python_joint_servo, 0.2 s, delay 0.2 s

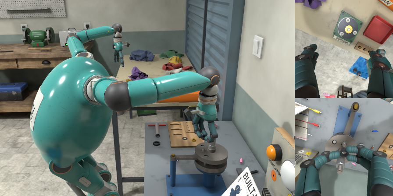R joints 115 125 -88 99 -73 93 93, 350 -570 221, 0 1 -100, 5 100 1, 13, tips 0 -17 129, 12 13 131, -12 13 131. L joints 125 122 -87 109 -72 99 -75, 362 499 252, 1 0 -100, 0 -100 0, 126, tips 0 75 145, 12 -74 147, -12 -74 147. Torso joints 399. Base. Camera -145 -1251 726, 35 86 -38, 92 -39 -2
right.servo_j([1.999, 2.175, -1.532, 1.736, -1.280, 1.626, 1.617])
right.gripper.move(0.013)
right.move_thumb(0.000, -0.017, 0.129)
right.move_index(0.012, 0.013, 0.131)
right.move_middle(-0.012, 0.013, 0.131)
left.servo_j([2.178, 2.122, -1.523, 1.897, -1.265, 1.737, -1.310])
left.gripper.move(0.126)
left.move_thumb(0.000, 0.075, 0.145)
left.move_index(0.012, -0.074, 0.147)
left.move_middle(-0.012, -0.074, 0.147)
torso.move(0.399)
base.move(0.000, 0.000, 0.000)

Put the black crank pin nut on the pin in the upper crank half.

right.servo_j([2.043, 2.185, -1.631, 1.764, -1.293, 1.556, 1.619])
right.gripper.move(0.000)
right.move_thumb(0.000, -0.015, 0.128)
right.move_index(0.012, 0.010, 0.129)
right.move_middle(-0.012, 0.010, 0.130)
